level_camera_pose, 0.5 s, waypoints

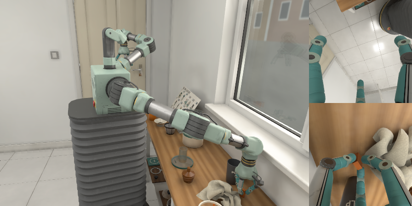R 426 700 803, 0 100 0, -96 0 29, 19, tips 0 -20 147, 9 5 147, -20 12 147. L -240 273 1726, 0 100 0, 34 0 -94, 142, tips 0 82 147, 71 -41 147, -71 -41 147. Base. Camera 740, 1 32 95, 100 -2 0
R606675451500600500404500529019t500500500i500500500m500500500 L440568682500600500534500406142t500500500i500500500m500500500 B500500500

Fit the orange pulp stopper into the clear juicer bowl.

R605664452500600500405500530000t500510496i488493494m511493495
